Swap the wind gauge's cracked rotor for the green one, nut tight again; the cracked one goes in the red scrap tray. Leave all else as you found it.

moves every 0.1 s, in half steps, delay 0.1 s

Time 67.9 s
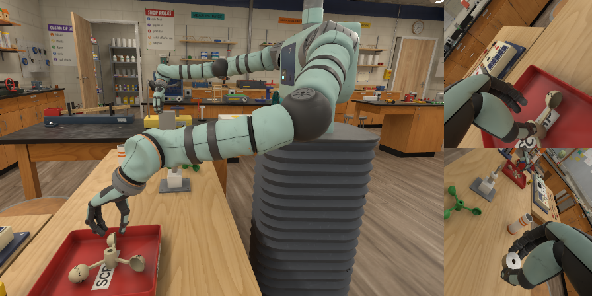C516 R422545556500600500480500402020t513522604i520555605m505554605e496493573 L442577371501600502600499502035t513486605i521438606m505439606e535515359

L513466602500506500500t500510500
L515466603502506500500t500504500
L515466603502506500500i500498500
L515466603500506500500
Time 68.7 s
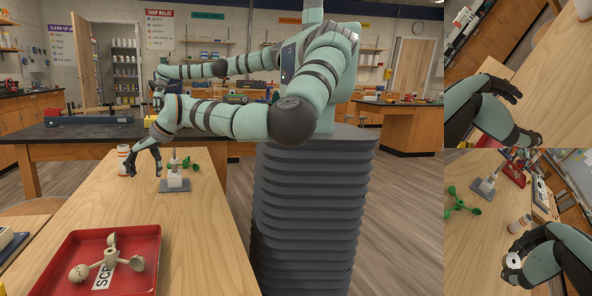C516 R422545556500600500480500402020t513522604i520555605m505554605e496493573 L447563416501600501600500493056t513495605i520426605m505426606e529520366

L513466602500506500500
L515466603500506500500
L515468603500506500500
L515472603500506500500
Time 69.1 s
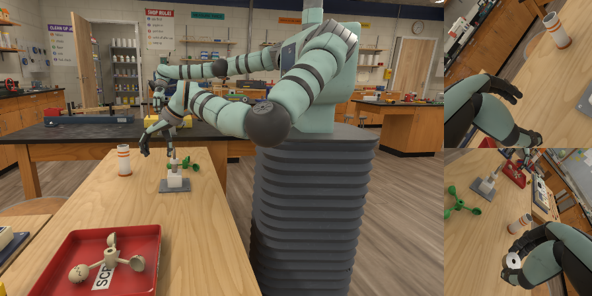C516 R422545556500600500480500402020t513522604i520555605m505554605e496493573 L450557439500600501599500489056t513495605i520426605m505426606e519523377

L515476603500506500500
L516482605502506500500
L516490605502506500500
L514500605500506500500e465506580
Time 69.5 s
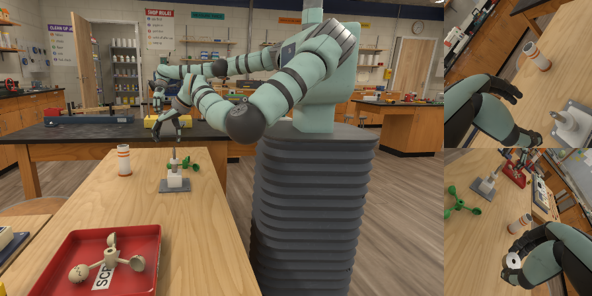C516 R422545556500600500480500402020t513522604i520555605m505554605e496493573 L453553463500600501599500485056t513495605i520426605m505426606e510526394

L515512603500506500500e473506580
L516530597e486512579
L516546591500504502500e493514575
L513556586500506502500
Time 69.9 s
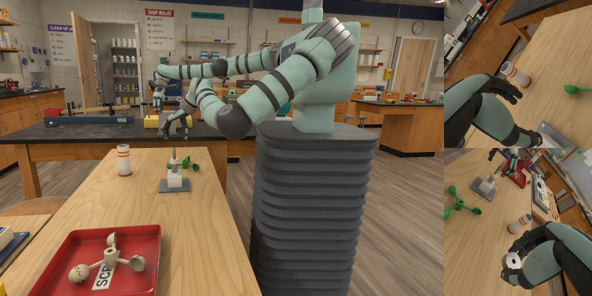C516 R422545556500600500480500402020t513522604i520555605m505554605e496493573 L456560485500600500598500481056t513495605i520426605m505426606e506529411

L512562582502506500500
L512562575502504500500
L511556569501504502500
L509542552
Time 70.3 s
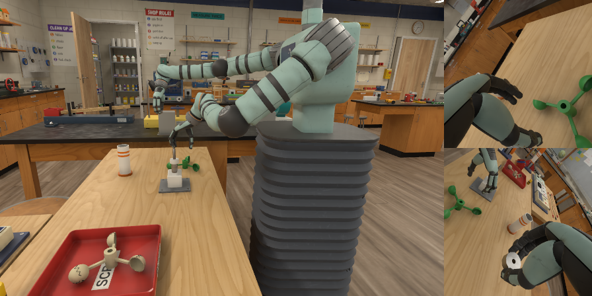C516 R422545556500600500480500402020t513522604i520555605m505554605e496493573 L458574503500600500598500478056t513495605i520426605m505426606e508531427

L506528533502502500500
L503512513
hold
hold
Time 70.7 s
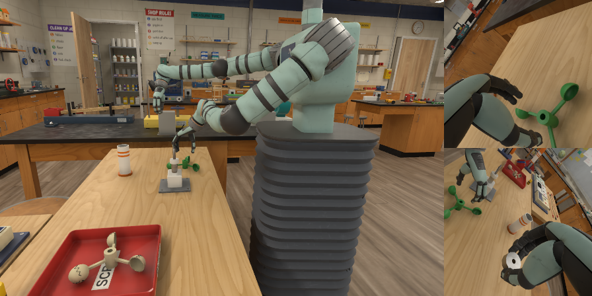C516 R422545556500600500480500402020t513522604i520555605m505554605e496493573 L459578507500600500597500477056t513495605i520426605m505426606e508531431

hold
L501512502t500498500i500502500m500503500
L500528508t500496500i500505500m500505500
L498538508e500496516
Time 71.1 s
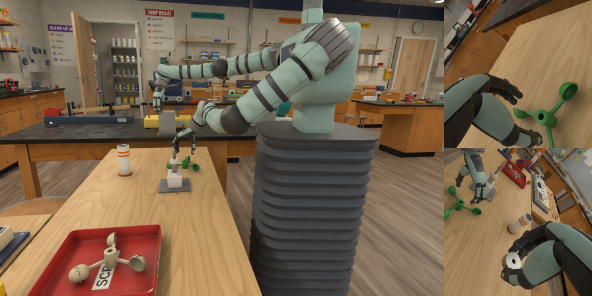C516 R422545556500600500480500402020t513522604i520555605m505554605e496493573 L459581508500600500597500477052t513493605i520428605m505429606e509531433

L499540504t500496500i500505500m500505500
L502536500t500496500i500505500m500505500
L502528499t500496500i500505500m500505500
Rt501507499i499496499 L502514499t500496500i500505500m500506500
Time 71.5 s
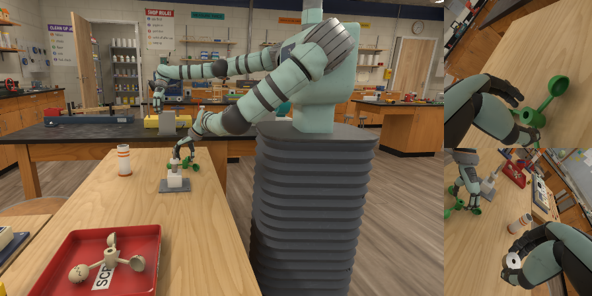C516 R422545556500600500480500402020t513522604i520555605m505554605e496493573 L458590509500600500597500477042t513489605i520434605m505435606e510531435

Lt500496500i500505500m500506500
Lt500496500i500505500m500506500
Lt500496500i500505500m500506500
Lt500495500i500505500m500506500
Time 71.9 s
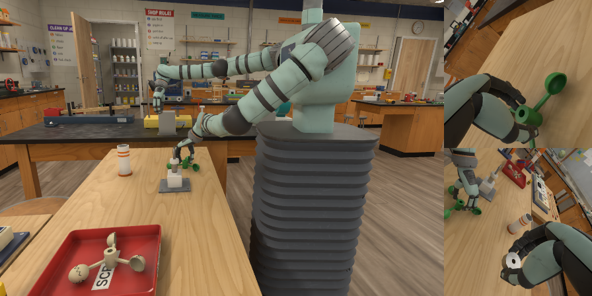C516 R422545556500600500480500402020t513522604i520555605m505554605e496493573 L458591509500600500597500477031t513484605i520440605m505442606e510532436

Lt500495500i500505500m500506500
Lt500495500i500505500m500506500
Lt500495500i500506500m500506500
Lt500494500i500506500m500506500
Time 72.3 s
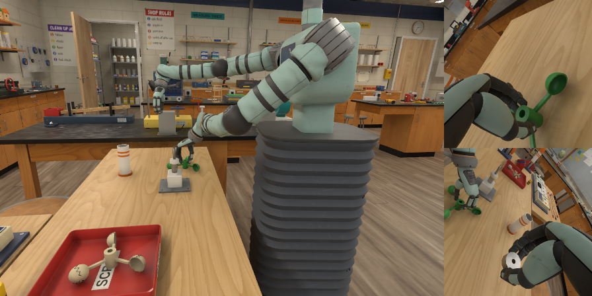C516 R422545556500600500480500402020t513522604i520555605m505554605e496493573 L458591509500600500597500477019t513479605i520446606m505448606e510532436

Lt499499500i500506500m500501499
Lt500496499i500501499m500503498
Lt500491498i499502499m500504498
L502494499t501487497i499503498m500505498
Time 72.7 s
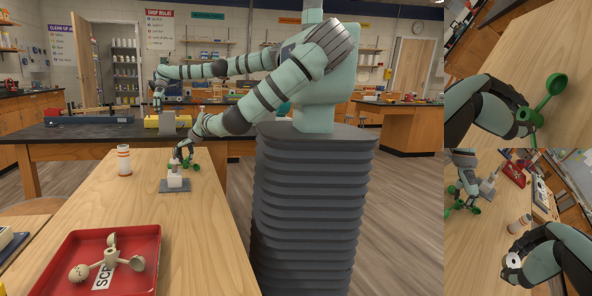C516 R422545556500600500480500402020t513522604i520555605m505554605e496493573 L458591509500600500597500477017t513479605i520448606m505450605e510532436

L502480499
L501462496i499506498m500506498
L502440490
L503424482t500489497m499507497e484488475
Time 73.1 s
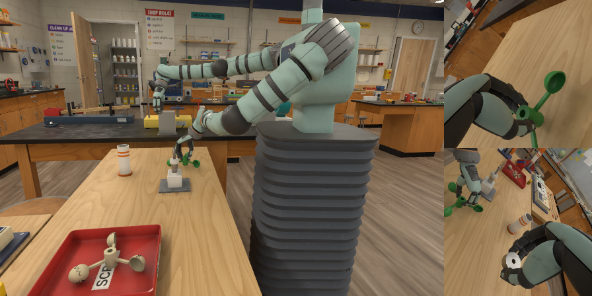C516 R422545556500600500480500402020t513522604i520555605m505554605e496493573 L458583509500600500597500477016t513478605i520448605m506450606e509531433

L501418465t500488496e483486463
L498416450e486490451
L498416442t501487497e486490449
L499418438e488488449
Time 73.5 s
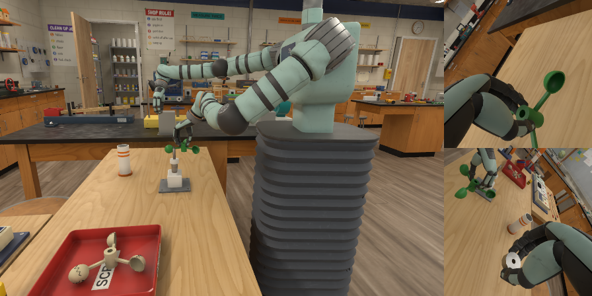C516 R422545556500600500480500402020t513522604i520555605m505554605e496493573 L458565499500600501597501477016t513478604i520448605m505450605e506529423

L499420434
L500428428
L499446417
L497462406
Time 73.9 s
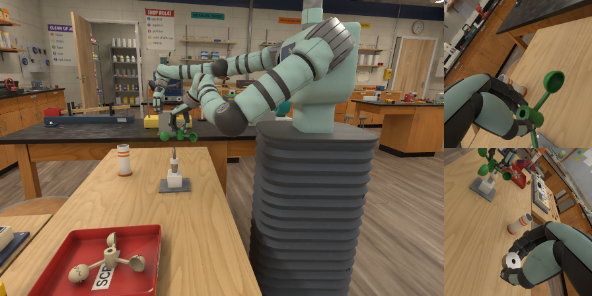C516 R422545556500600500480500402020t513522604i520555605m505554605e496493573 L457550483499600501597501477016t513478605i520448605m505450605e505527409

L498480404
L498494413
L499500434
L500500459
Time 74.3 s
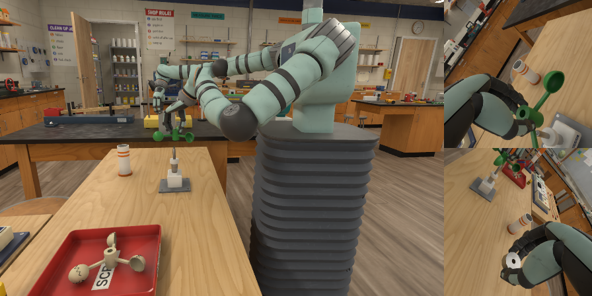C516 R422545556500600500480500402020t513522604i520555605m505554605e496493573 L456548465500600501597501477016t513478605i520448605m505450605e510526395

L501498480
hold
hold
hold
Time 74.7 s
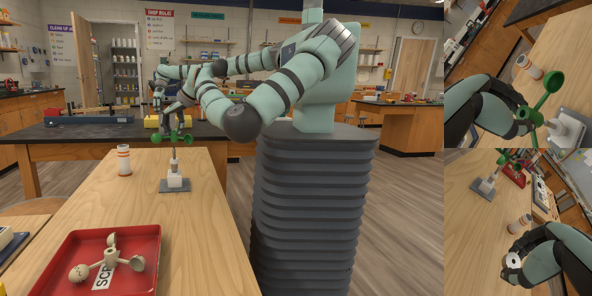C516 R422545556500600500480500402020t513522604i520555605m505554605e496493573 L456548463500600500597500477016t513478605i520448605m505450605e511526392

L500510498498500500500t499488497i499507498m500506498
L499520498
L499522498
L500520498
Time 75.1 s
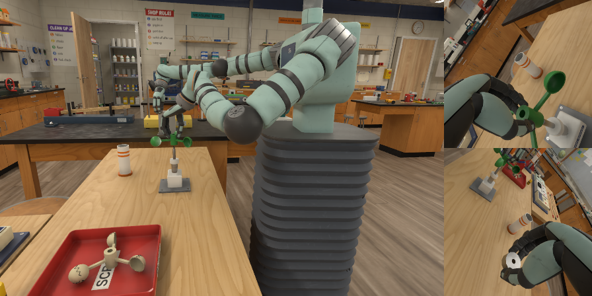C516 R422545556500600500480500402020t513522604i520555605m505554605e496493573 L456552463500600499597500477016t512478605i520448605m505450606e511527393

L502518499
L502516499
L502508499
hold
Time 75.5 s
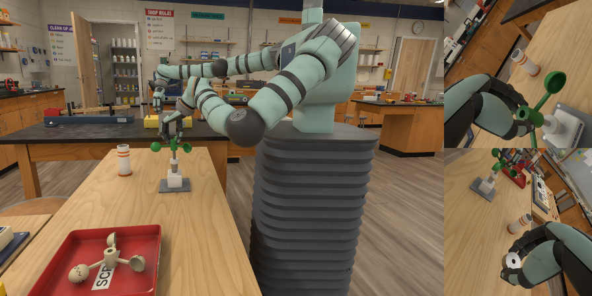C516 R422545556500600500480500402020t513522604i520555605m505554605e496493573 L456556463500600499597500477016t512478605i520448605m505450606e513529393

Rt499507498 L502498499
hold
L502500499
L502512499t501488496i499506498
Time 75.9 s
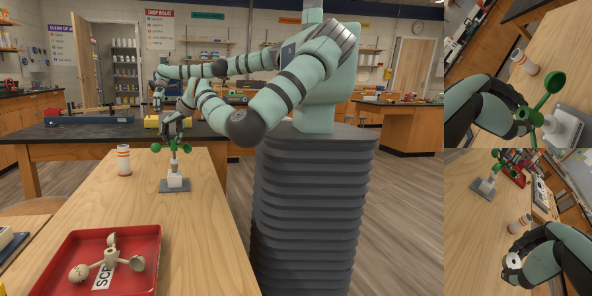C516 R422545556500600500480500402020t512522604i520555605m505554605e496493573 L456557462500600500597500477016t512478605i520448605m505450606e513529393

L502524499
L502526499e502504499
L502522499
L502518499
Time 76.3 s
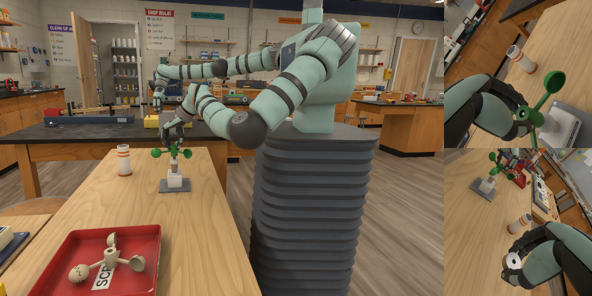C516 R422545556500600500480500402020t512522604i520555605m505554605e496493573 L456562463500600500597500477016t513478604i520448605m505450606e514530392

L502512499
L502506499
Rt501507498
hold
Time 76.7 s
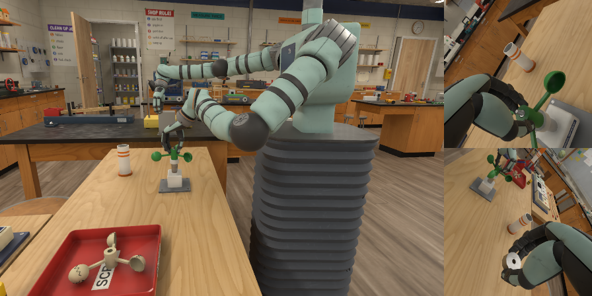C516 R422545556500600500480500402020t512522604i520555605m505554605e496493573 L456565463500600499597500477016t513478604i520449605m505450606e515531392

hold
R509498480 Lt500494499i500503499m500503499
R516500461500498500500 L502494499t500499500i500500501m500501500
R526502439500494500500 L502480499t500501500i500499500m500499500
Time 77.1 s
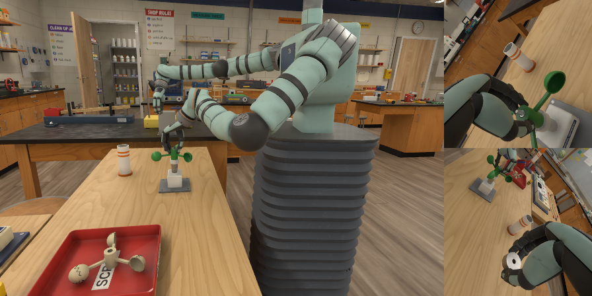C516 R423545552500600500481500402020t512522604i520555605m505554605e497495575 L456564463500600500597500477017t513479604i520448606m505450606e515531392

R535502418500492500500e514512518 L503466497t500501500i500498500m500498500
R538504407498492500500e510508511 L502456490t500502499i500498499m500498499
R540504401498492501500t502509498i499495498e502508500 L502452478t500503500i500497500m500497500
R540506399500492500500t502510498m500496499 L502458451t500508500i500491500m500488500
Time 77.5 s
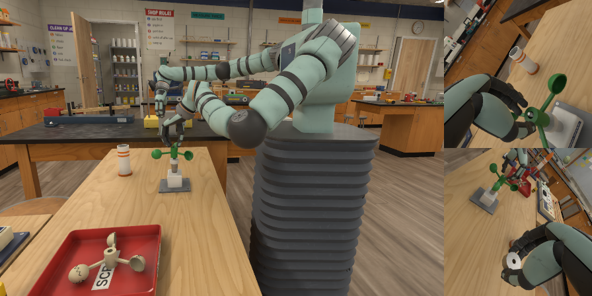C516 R431547533499600500487500401020t513522604i520555605m505554605e500497579 L456556460500600500597500477021t513481604i520446605m505448606e513528390

R539506398500490500500 L505464425t500512500i500486500m500483500
R539506398498490500500t501509498 L505470406t500514500i500484500m500482499
R538506400498492500500t500506499i499496499m500497499 L504472398t500509500i500488500
R540506401500492500500 L504472396t500504500
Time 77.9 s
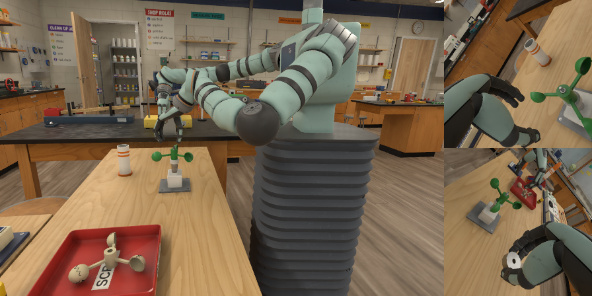C516 R439549511500600500493500400020t513522604i520555605m505554606e498499574 L456549441500600500597500477052t513494604i520429606m505429605e520522375

R540506401500492500500 L506472398
R538504402498492500500 L506472398
R538504402498490500500e480504447 L505474400
R539506403500490500500 L504474404
